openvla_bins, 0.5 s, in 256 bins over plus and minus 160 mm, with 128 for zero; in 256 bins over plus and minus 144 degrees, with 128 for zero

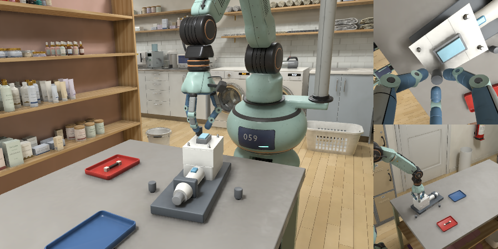R 35 1 797, 2 97 25, -99 5 -10, 28, tips 0 -22 146, 19 11 146, -19 11 146. Base. Camera 1145, -3 -97 -26

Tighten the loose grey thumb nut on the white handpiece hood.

128 128 128 126 75 114 51 128 128 128 128 128 128 128 128 128 128 128 128
